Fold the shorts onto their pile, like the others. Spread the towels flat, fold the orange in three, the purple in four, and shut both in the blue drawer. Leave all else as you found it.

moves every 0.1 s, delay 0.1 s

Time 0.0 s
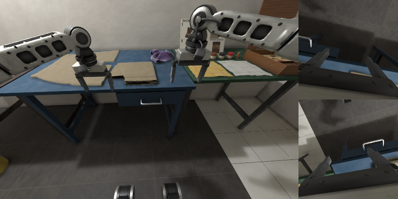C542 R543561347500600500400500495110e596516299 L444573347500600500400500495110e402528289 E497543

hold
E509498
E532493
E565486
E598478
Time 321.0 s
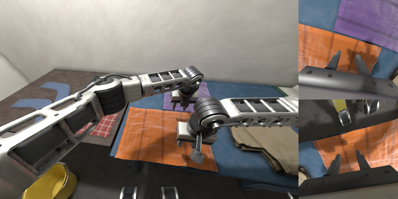C545 R540606289500600500401500513045e612546284 L543605338502599514600499492046e477547300 E500545

R499508499500498500500 L503508501
R499508499 L502508501500501500500
R500509500 L501509500
R500512500 L501512500
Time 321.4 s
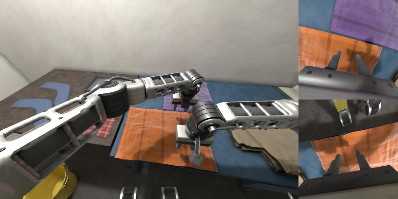C545 R540609289500600500401500510045e611548284 L544609338502599513599499490046e478548299 E500545

R500516500 L501516500
R500521500 L500521500
R500524500 L500524500
R500523500 L500523500
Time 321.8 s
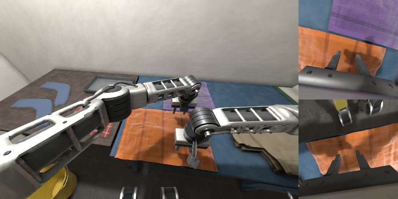C545 R540617289500600500401500510045e611552283 L544616338502599514599499490046e480552297 E500545

R500521500 L500520500
R500516500 L499514500e503510495
R500511500 L499508500e501509496
R500505500 Le500505498
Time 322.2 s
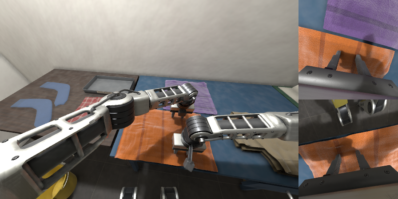C545 R540625289500600500401500510045e610556282 L544624338502599513599499490046e482556295 E500545

hold
hold
R500500500
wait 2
L500501500501500500500
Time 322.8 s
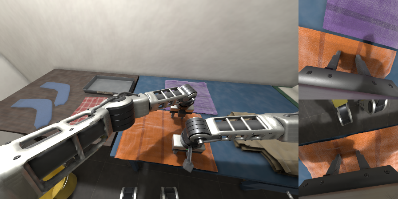C545 R540626289500600500401500510045e610556282 L544625338502599514599499490046e482557295 E500545

R500501500
L500502500501500500500
R500502500 L501503500501500500500
R500502500 L501503500501500500500
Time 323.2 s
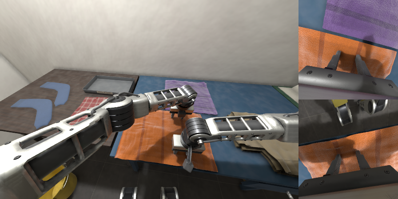C545 R540626289500600500401500510045e610556282 L544625338502599515599499490046e481557295 E500545

R500502500 L501503500501500500500
R500503500 L500503501502500500500
L500503500
R500503500
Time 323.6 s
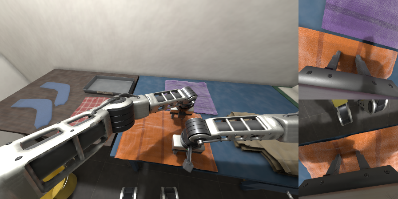C545 R540627289500600500401500510045e610556282 L544626338502598517599500490046e481558294 E500545

hold
hold
R499503500500500500495 L499502501500500500494
R497503500500500500490 L497502501500500500490
R496503500 L496502501
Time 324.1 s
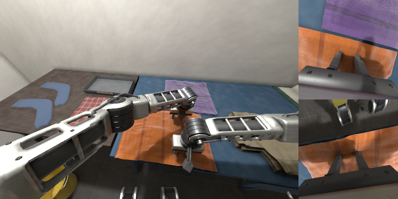C545 R539627289500600500401500510035e609556283 L544626338502598518599500490036e481558295 E500545

R496503500500500500493 L495502501500500500492
R496503501 L495502501
R496503500499500500494 L495503501500500500494
R496503500 L495502501
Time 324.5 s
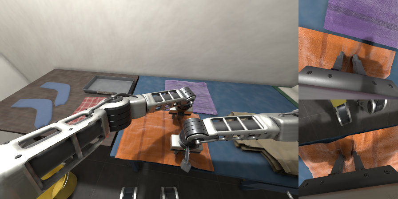C545 R538627290500600500401500510022e608557284 L543626338503598518599499489022e478558296 E500545

R496503500500500500494 L495502502500500500494
R496503501 L495502502
R497503501500500500495 L495502501500499501495
R497503501 L495502501
